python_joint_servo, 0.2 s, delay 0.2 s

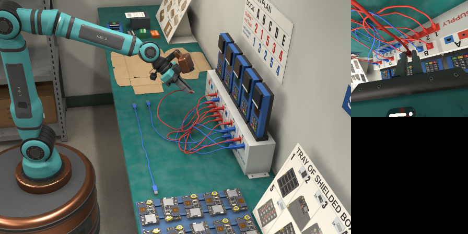R joints 9 -7 116 -25 27 32, 710 -152 154, 68 -31 -67, 41 91 -1, 12. Base. Camera 306 -1656 1098, 19 80 -57, 98 -21 3
arm.servo_j([0.165, -0.129, 2.020, -0.439, 0.466, 0.565])
arm.gripper.move(0.012)
base.move(0.000, 0.000, 0.000)

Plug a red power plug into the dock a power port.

arm.servo_j([0.059, -0.063, 1.983, -0.120, 0.383, 0.156])
arm.gripper.move(0.000)
